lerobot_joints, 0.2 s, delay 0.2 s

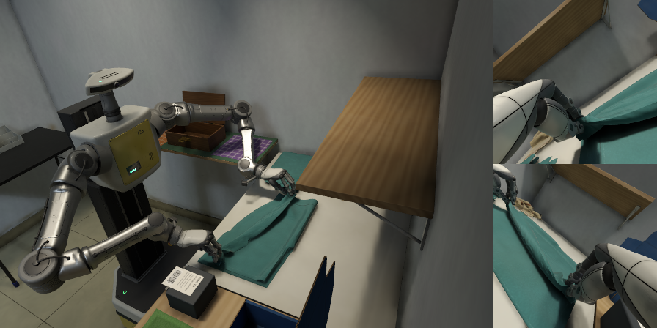R joints 39 63 -49 126 -164 51 -117, 586 -167 47, 43 16 -89, 83 31 46, 0, tips 17 41 135, 26 54 136, 7 54 135, -11 51 132. L joints 55 64 -93 107 -31 -62 125, 698 255 58, 68 0 -73, -73 -1 -68, 1, tips 17 -40 135, 27 -55 136, 8 -58 138, -11 -52 132. Torso joints 620. Base. Camera 1144 -788 904, -45 73 -52, 87 48 -10
{"right_j1.pos": 38.7, "right_j2.pos": 63.0, "right_j3.pos": -49.1, "right_j4.pos": 125.8, "right_j5.pos": -163.8, "right_j6.pos": 51.1, "right_j7.pos": -117.5, "right_grip.pos": 0, "right_thumb_x.pos": 16.9, "right_thumb_y.pos": 41.2, "right_thumb_z.pos": 135.0, "right_index_x.pos": 26.4, "right_index_y.pos": 53.5, "right_index_z.pos": 135.6, "right_middle_x.pos": 7.1, "right_middle_y.pos": 54.4, "right_middle_z.pos": 135.1, "right_ring_x.pos": -11.1, "right_ring_y.pos": 51.4, "right_ring_z.pos": 131.6, "left_j1.pos": 55.2, "left_j2.pos": 64.2, "left_j3.pos": -92.9, "left_j4.pos": 106.7, "left_j5.pos": -31.2, "left_j6.pos": -61.6, "left_j7.pos": 124.5, "left_grip.pos": 1, "left_thumb_x.pos": 16.7, "left_thumb_y.pos": -39.8, "left_thumb_z.pos": 134.9, "left_index_x.pos": 26.5, "left_index_y.pos": -55.0, "left_index_z.pos": 136.0, "left_middle_x.pos": 8.4, "left_middle_y.pos": -58.4, "left_middle_z.pos": 137.9, "left_ring_x.pos": -11.0, "left_ring_y.pos": -51.8, "left_ring_z.pos": 131.6, "t1.pos": 619.7, "forward.pos": 0.0, "left.pos": 0.0, "turn_left.pos": 0.0}

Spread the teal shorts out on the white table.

{"right_j1.pos": 39.1, "right_j2.pos": 63.1, "right_j3.pos": -49.1, "right_j4.pos": 125.7, "right_j5.pos": -163.2, "right_j6.pos": 51.2, "right_j7.pos": -117.7, "right_grip.pos": 0, "right_thumb_x.pos": 23.1, "right_thumb_y.pos": 83.6, "right_thumb_z.pos": 111.8, "right_index_x.pos": 17.7, "right_index_y.pos": 29.4, "right_index_z.pos": 123.2, "right_middle_x.pos": 5.8, "right_middle_y.pos": 43.8, "right_middle_z.pos": 129.2, "right_ring_x.pos": -11.1, "right_ring_y.pos": 51.4, "right_ring_z.pos": 131.7, "left_j1.pos": 55.2, "left_j2.pos": 64.3, "left_j3.pos": -92.6, "left_j4.pos": 106.6, "left_j5.pos": -31.0, "left_j6.pos": -61.4, "left_j7.pos": 124.2, "left_grip.pos": 0, "left_thumb_x.pos": 22.7, "left_thumb_y.pos": -82.8, "left_thumb_z.pos": 111.9, "left_index_x.pos": 18.9, "left_index_y.pos": -30.6, "left_index_z.pos": 123.7, "left_middle_x.pos": 5.1, "left_middle_y.pos": -40.9, "left_middle_z.pos": 128.0, "left_ring_x.pos": -11.0, "left_ring_y.pos": -51.7, "left_ring_z.pos": 131.6, "t1.pos": 617.7, "forward.pos": -0.5, "left.pos": -0.1, "turn_left.pos": 0.1}
